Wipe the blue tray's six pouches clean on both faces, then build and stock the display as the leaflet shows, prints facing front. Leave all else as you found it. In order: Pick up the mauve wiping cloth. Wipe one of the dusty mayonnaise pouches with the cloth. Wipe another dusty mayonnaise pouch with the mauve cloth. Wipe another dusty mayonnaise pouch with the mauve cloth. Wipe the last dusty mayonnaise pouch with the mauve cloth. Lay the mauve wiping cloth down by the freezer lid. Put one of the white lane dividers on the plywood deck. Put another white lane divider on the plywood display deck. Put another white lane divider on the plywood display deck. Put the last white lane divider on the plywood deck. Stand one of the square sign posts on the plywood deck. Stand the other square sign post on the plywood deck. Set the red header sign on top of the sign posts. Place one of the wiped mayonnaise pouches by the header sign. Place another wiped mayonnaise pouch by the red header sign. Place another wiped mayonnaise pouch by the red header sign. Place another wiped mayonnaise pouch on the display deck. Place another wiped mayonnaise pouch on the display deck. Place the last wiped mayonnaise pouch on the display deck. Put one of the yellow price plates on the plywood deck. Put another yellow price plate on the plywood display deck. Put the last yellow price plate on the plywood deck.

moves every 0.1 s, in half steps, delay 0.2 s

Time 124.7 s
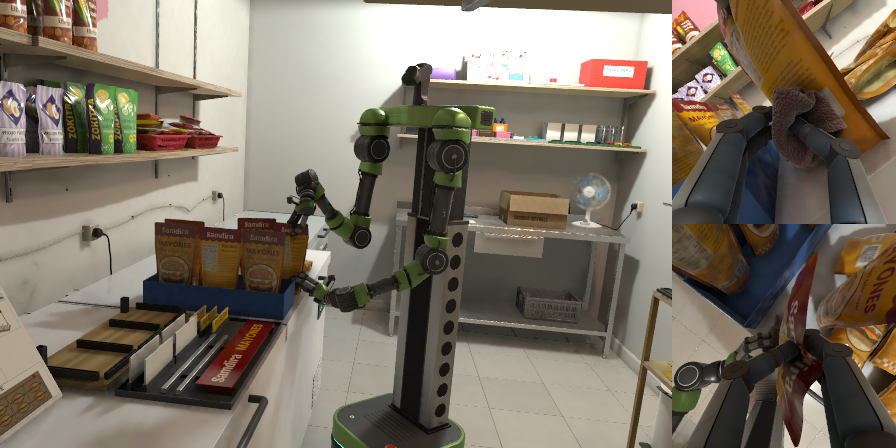C510 R468600753465591476443500582000t500507638i512514651m488514651e533608810 L477641742413468537506568573000t500511645i512494647m488494647e601609722

L585470456490490487500
L576474467490490487500
L560478477492492488500
L537486486495494493500
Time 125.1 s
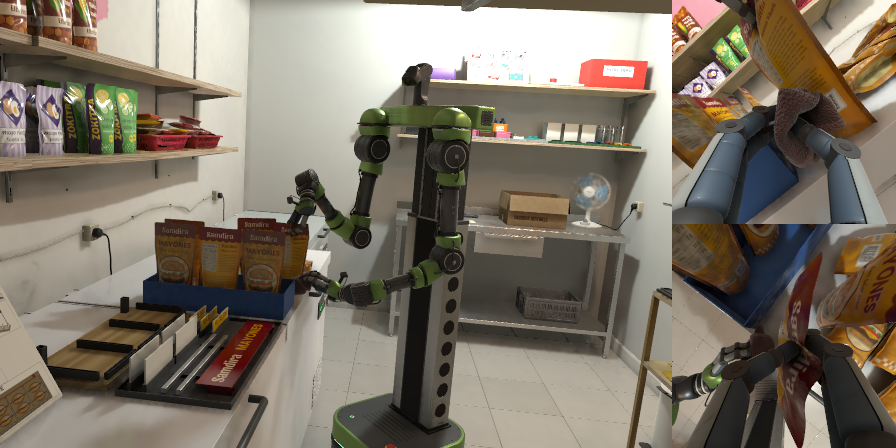C510 R469600753465591476443500582000t500506639i512514651m488513651e533608810 L490637734409476533507571570000t500511645i512494647m488494647e617608727

hold
Rt500509496
Rt500508497
hold
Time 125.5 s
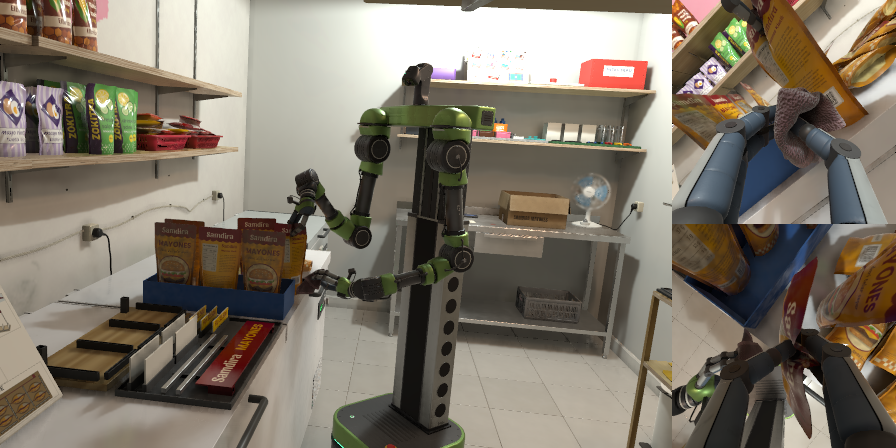C510 R469599753465591476443500582000t500504640i512513652m488514650e533608810 L494635733407479532507573568000t500511645i512494647m488494647e622607729

hold
hold
hold
hold
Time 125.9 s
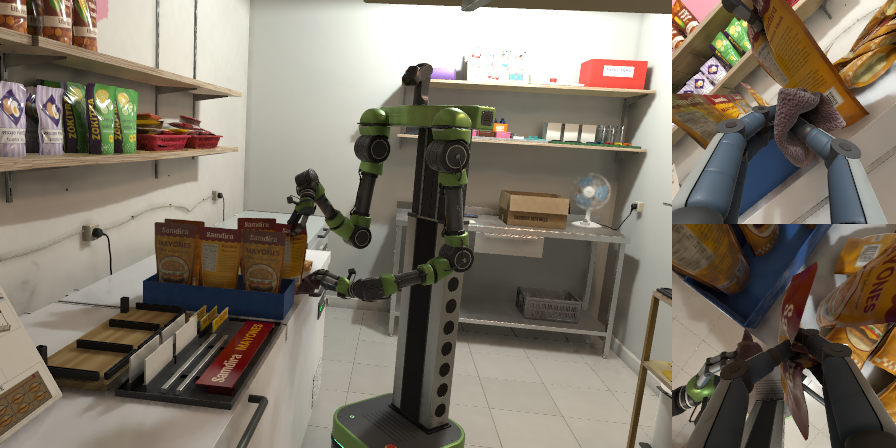C510 R469600753465591476443500582000t500505640i512514652m488514651e533608810 L494635733407479531507572569000t500511645i512494647m488494647e622607729

hold
Rt500506498
Ri500474487
hold
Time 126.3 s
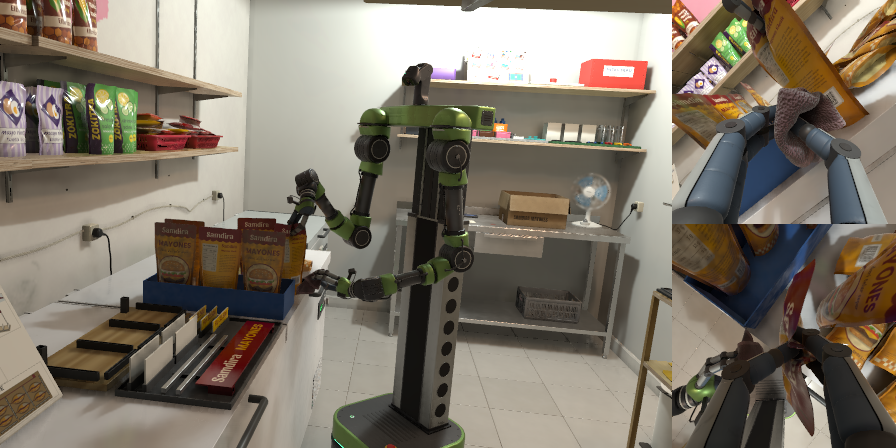C510 R469599753465591476443500582000t500508637i512515652m488515650e533608810 L494635733407479531507572569000t500511645i512494647m488494647e622607729

hold
hold
Rt500501502
Rt500499504
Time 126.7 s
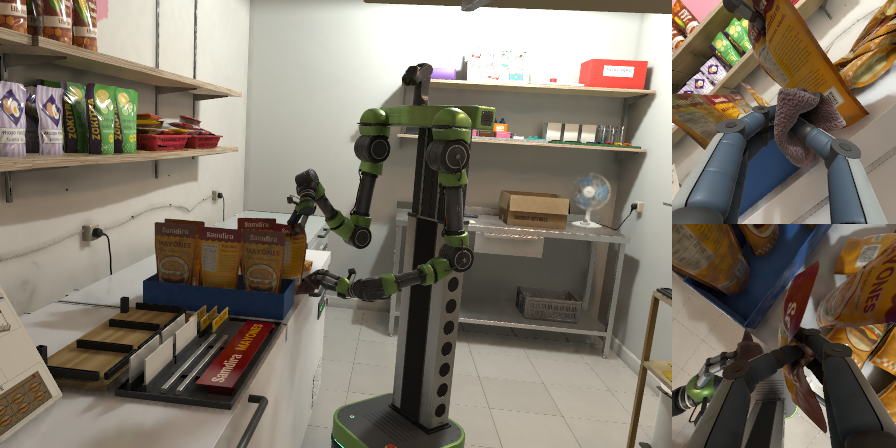C510 R469599753465591476443500582000t500511634i512516652m488516652e533608810 L494635733407479531507572569000t500511645i512494647m488494647e622607729

Rt500501502
hold
hold
Rt500505499
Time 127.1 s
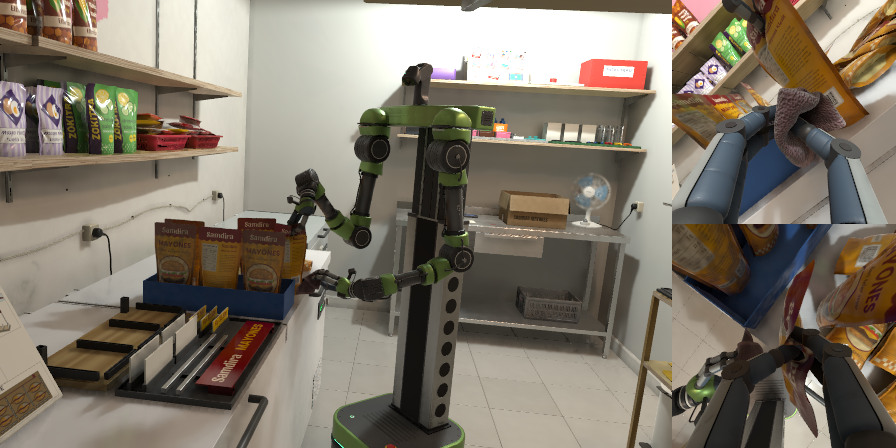C510 R469599753465591476443500582000t500506638i512513652m488514650e533608810 L494635733407479531507572569000t500511645i512494647m488494647e622607729

hold
hold
hold
hold
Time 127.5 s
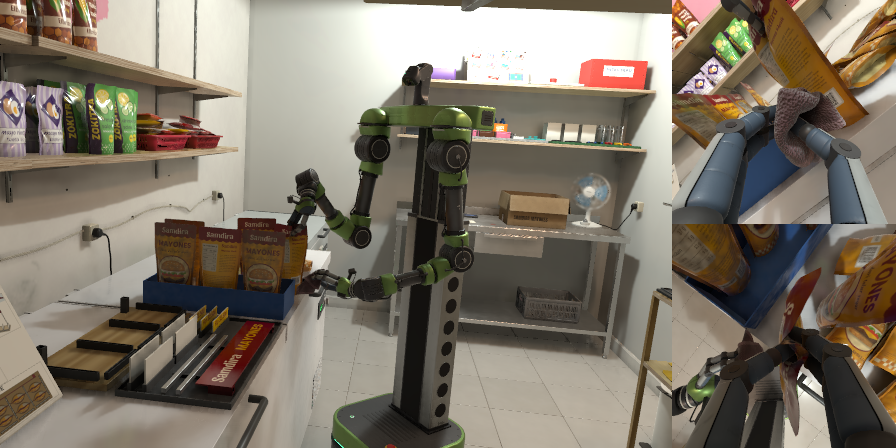C510 R469599753465591476443500582000t500504640i512513651m488513650e533608810 L494635733407479531507572569000t500511645i512494647m488494647e622607729

hold
hold
hold
hold
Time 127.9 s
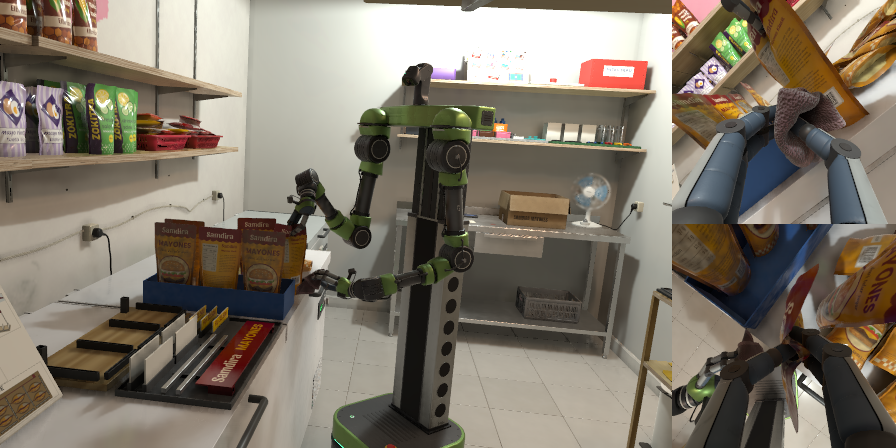C510 R469599753465591476443500582000t500504640i512514652m488513650e533608810 L494635732407479531507572569000t500511645i512494647m488494647e622607729

hold
hold
hold
hold
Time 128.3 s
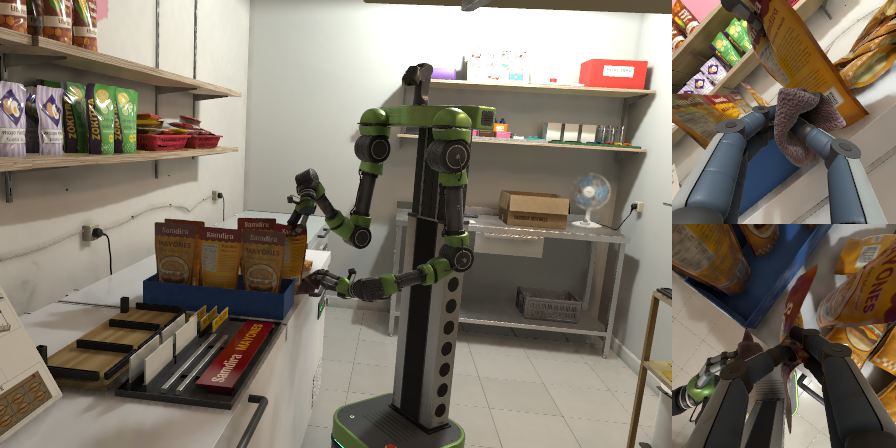C510 R469599753465591476443500582000t500505639i512514652m488513650e533608810 L494635732407479531507572569000t500511645i512494647m488494647e622607729

hold
hold
hold
hold
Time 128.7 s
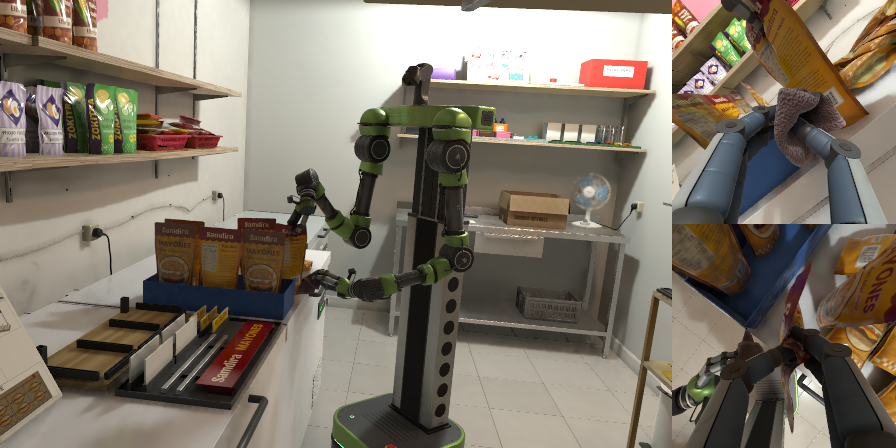C510 R469599753465591476443500582000t500506638i512514652m488514651e533608810 L494635732407479531507572569000t500511645i512494647m488494647e622607729

hold
hold
hold
hold
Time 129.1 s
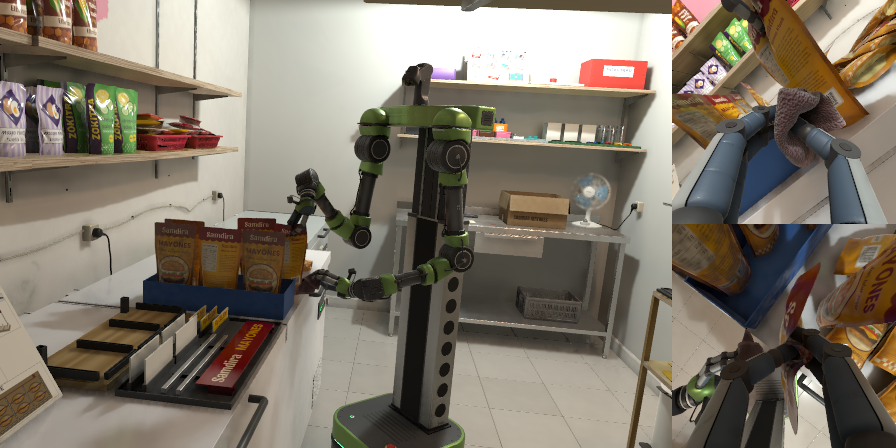C510 R469599753465591476443500582000t500506638i512515652m488513650e533608810 L494635732407479531507572569000t500511645i512494647m488494647e622607729

hold
hold
R502496501 L507498511488496498500
R502488501t500509496 L513496521476492498500
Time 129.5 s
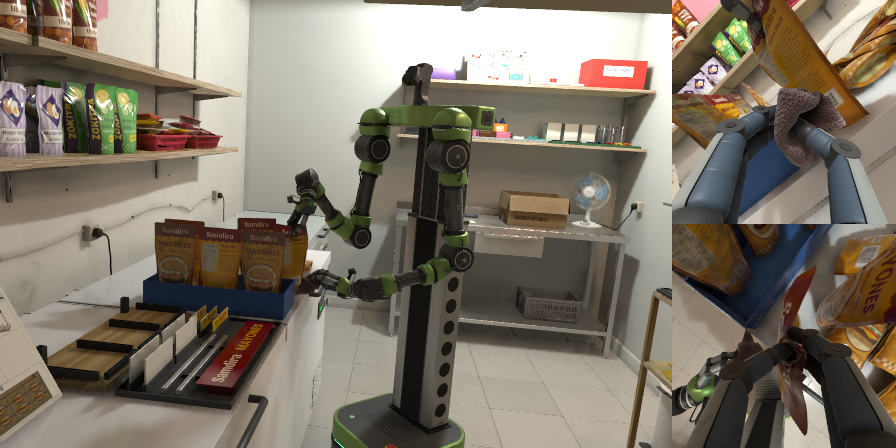C510 R469599753465590476443500582000t500504640i512511651m488512650e533608810 L494635733407479531507573568000t500511645i512494647m488494647e622607729

R503480503500504500500 L522494536461486497500
R504474501500508500500 L528492544450484495500
R504470501500518500500t500507498 L532490550444482495500
R503468500500526500500 L532490550441480496500
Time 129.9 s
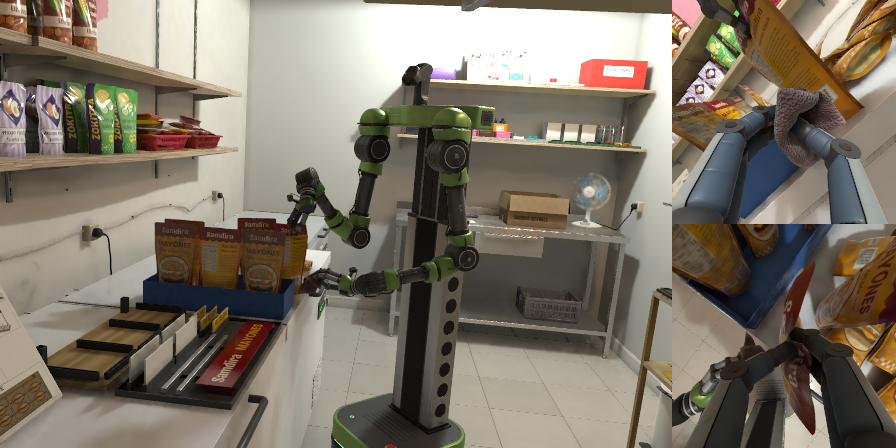C510 R469597753465590476444500583000t500505640i512514651m488513651e532608809 L496635737405487529505584554000t500511645i512493647m488494647e630605728

R501472498500532500500 L526490547446480500500
R504478498500536500500 L522488546449482502500
R504482498499540502500 L516490544452484507500
R506486499499544502500t500512493 L507492545454482512500
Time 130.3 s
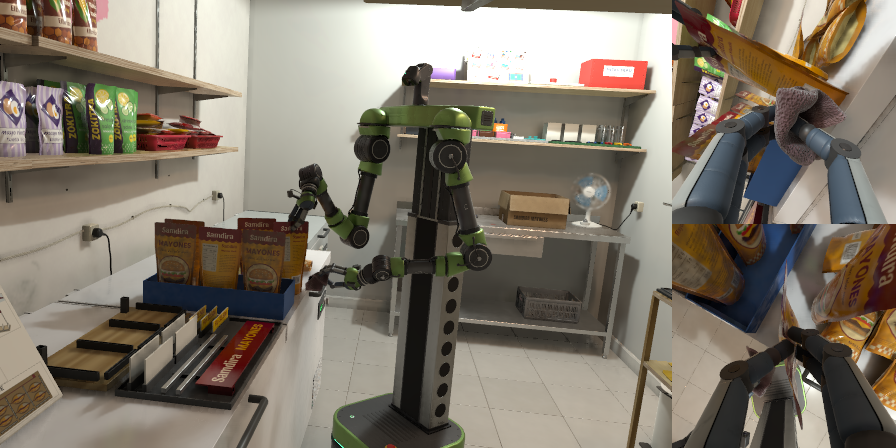C510 R468593753462591483458500591000t500501643i512512651m488512651e531608807 L501635745402497521503597526000t500511645i512493647m488495647e639602718

R506488499499546502500t500516491 L500496547454482514500
R504492498499552502500 L492498550453480519500
R504492498499556502500 L485500555451478525500
R504492498500560500500 L479500560450476529500
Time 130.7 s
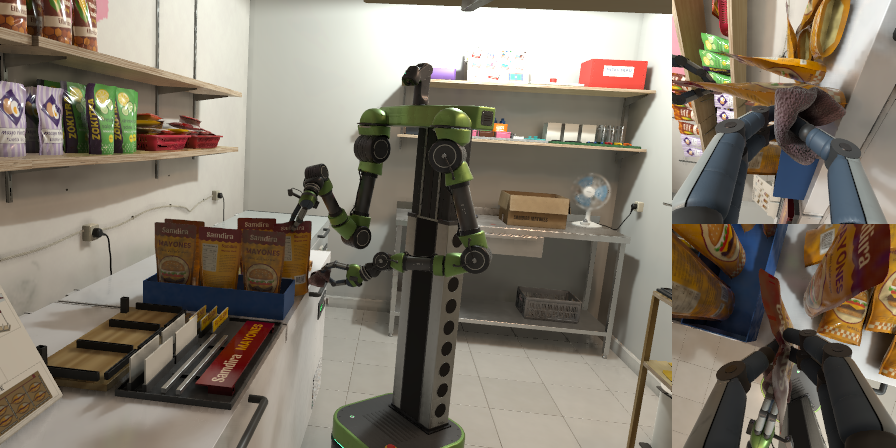C510 R469592752458591495488500599000t500494646i512508648m488504649e533608807 L501635754401494511494600496000t500511645i512493647m488495647e633603708

R504492498500560500500 L476498563449476530500
R503492500499560502500 L476498563449476530500
R504492498499562502500 L478500562449478530500
R504492498499562502500 L483500556457482527500
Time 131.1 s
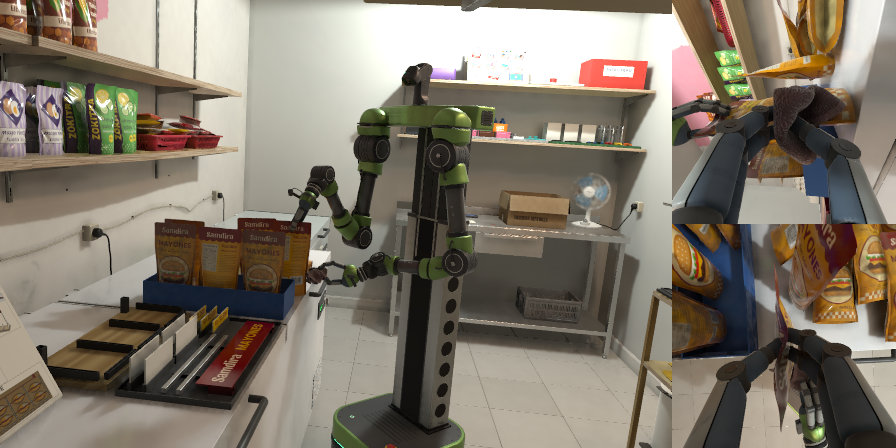C510 R468593752459591508518500598000t500494646i512508648m488506649e534608805 L497635763402482503482594470000t500511645i512493647m488495647e617607711

R503492497500562500500 L487500544467486522500
R503492497500558500500 L493500528479490513500
R503492497502554501500
R503492497502546501500
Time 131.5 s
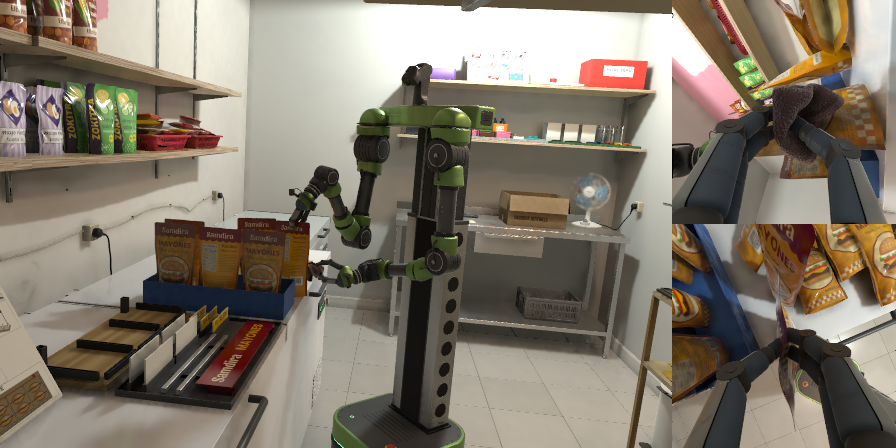C510 R468592752464591521551500586000t500494646i512507648m488508650e532607800 L494635770405469499474582449000t500511645i512493647m488495647e607609720

R504492498502538501500 L502498501
R504492498500528500500
R503492500500518500500
R504502501500510500500 L502498501499500502500
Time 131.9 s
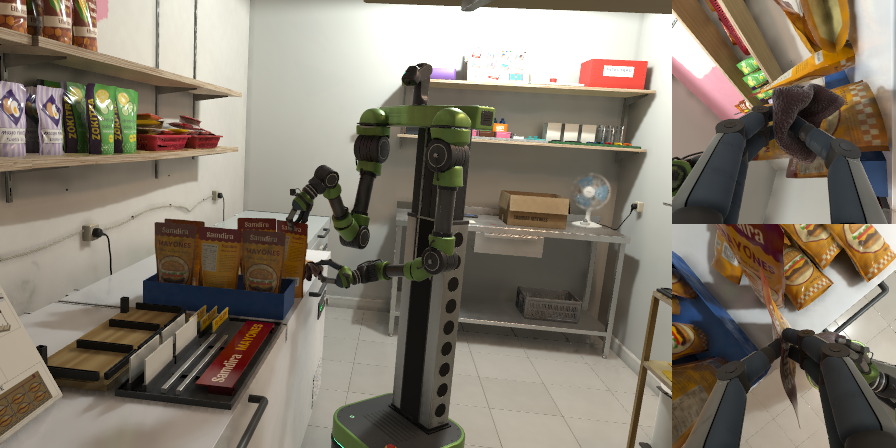C510 R468592752470591530570500571000t500495646i512506648m488508650e530606796 L494635771405468498474581447000t500511645i512493647m488495647e606609721

R504514501
R504524501
R504530501 L504500501
R503524500
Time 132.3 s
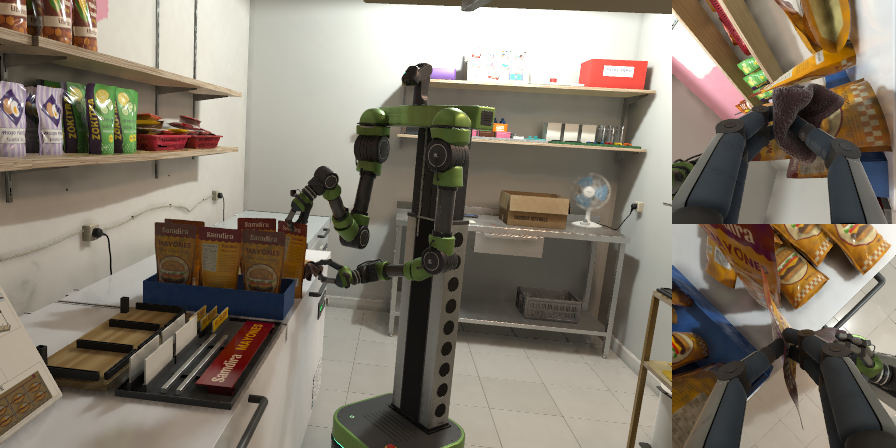C510 R468595752471591531573500568000t500498644i512508649m488509650e531606796 L494635771405467499473580447000t500511645i512493647m488495647e605609721

hold
hold
R502504501
Rt500514493
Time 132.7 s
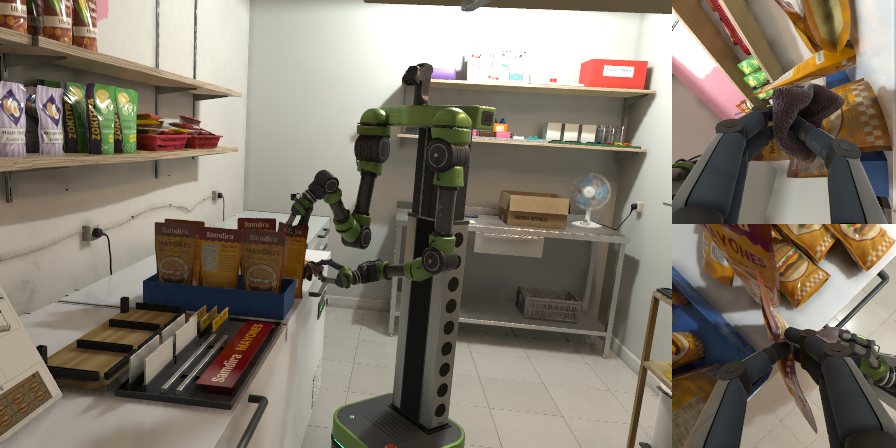C510 R469597752471591531573500568000t500499643i512510650m488510650e532606798 L494635771405467499473580447000t500511645i512493647m488495647e605609721

Rt500513494
hold
hold
hold
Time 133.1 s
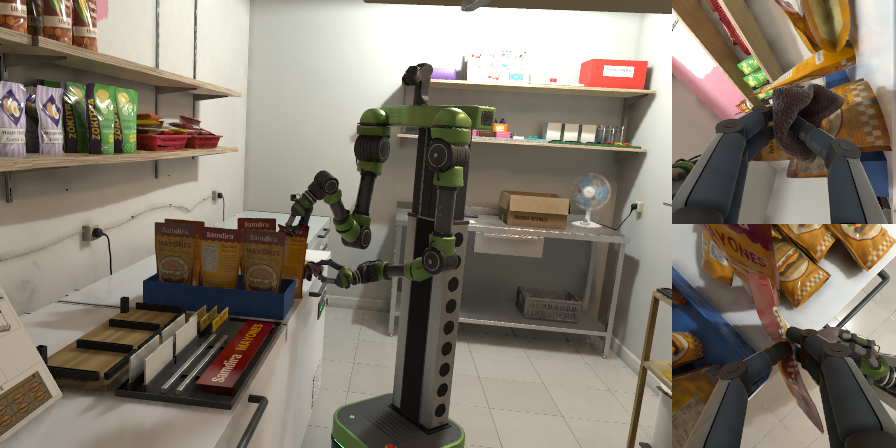C510 R469598752471591531573500568000t500501642i512511650m488510650e532607799 L494635771405467499473580447000t500511645i512493647m488495647e606609721

R502506501t500509495i500479489m500479489
Rt500495501i500492494m500492494
Rt500479503i500510496m500509496
Rt500474503i500514497m500514497
